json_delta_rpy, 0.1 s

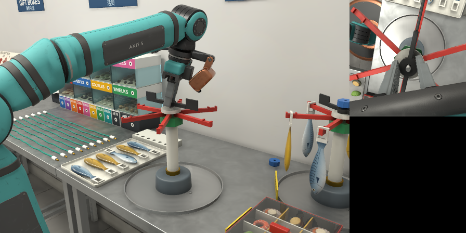R 429 144 283, -19 17 -97, 68 73 0, 29. Base. Camera 40 -677 528, 42 85 -31, 89 -45 -3

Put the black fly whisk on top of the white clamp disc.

{"arm": {"position": {"x": 0.2, "y": -0.2, "z": -0.3}, "grip": 0.17}}
